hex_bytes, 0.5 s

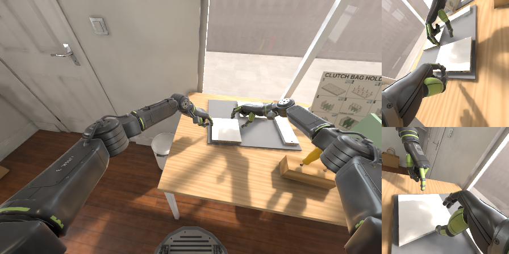R 253 533 535, -38 92 3, -65 -29 70, 56, tips 15 11 125, 23 82 125, 6 82 125, -10 40 66, -21 39 59. L 51 551 504, 0 100 0, -87 0 -50, 0, tips 32 -78 94, 29 -110 121, 5 -40 64, -10 -37 59, -22 -37 55. Base. Head 0 47. Camera 606, 0 74 68, 100 0 0

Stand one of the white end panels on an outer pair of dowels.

81984795980080080069780080080080080080080080080080080080080080080083F77B8FC800800800FFF800800800800800800800800800800800800800800800800800800800800
